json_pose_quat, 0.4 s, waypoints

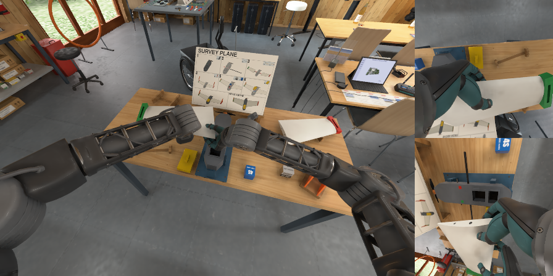R 616 -148 250, 89 39 -21, -18 -12 -98, 19, tips 16 29 124, 22 63 125, 4 62 124, -12 63 121. L 675 -33 251, 94 1 -35, 35 1 94, 44, tips 15 -18 124, 21 -77 125, 4 -76 125, -12 -77 122. Base. Head -17 52. Camera 231 -22 725, 58 -18 -79, -29 -96 0
{"right": {"position": [0.616, -0.148, 0.250], "rotation": [0.519, -0.660, 0.412, -0.354], "gripper": 0.019, "thumb": [0.016, 0.029, 0.124], "index": [0.022, 0.063, 0.125], "middle": [0.004, 0.062, 0.124], "ring": [-0.012, 0.063, 0.121]}, "left": {"position": [0.675, -0.033, 0.251], "rotation": [0.401, 0.575, 0.586, 0.406], "gripper": 0.044, "thumb": [0.015, -0.018, 0.124], "index": [0.021, -0.077, 0.125], "middle": [0.004, -0.076, 0.125], "ring": [-0.012, -0.077, 0.122]}, "base": [0.000, 0.000, 0.000], "head": [-0.299, 0.916]}

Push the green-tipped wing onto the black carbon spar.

{"right": {"position": [0.617, -0.148, 0.250], "rotation": [0.520, -0.660, 0.411, -0.354], "gripper": 0.004, "thumb": [0.018, 0.061, 0.110], "index": [0.020, 0.047, 0.119], "middle": [0.005, 0.052, 0.120], "ring": [-0.012, 0.060, 0.120]}, "left": {"position": [0.687, -0.041, 0.251], "rotation": [0.402, 0.575, 0.586, 0.406], "index": [0.021, -0.076, 0.125]}}
